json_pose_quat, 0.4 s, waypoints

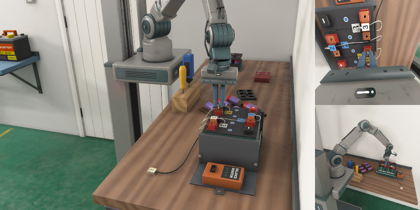R 440 -420 164, 0 0 -100, -100 -1 0, 9. Base. Camera 615 -1373 583, -35 85 -40, 93 36 -6
{"arm": {"position": [0.440, -0.420, 0.164], "rotation": [0.000, 0.709, -0.705, 0.003], "gripper": 0.009}, "base": [0.000, 0.000, 0.000]}

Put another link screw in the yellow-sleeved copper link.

{"arm": {"position": [0.438, -0.420, 0.157], "gripper": 0.000}}
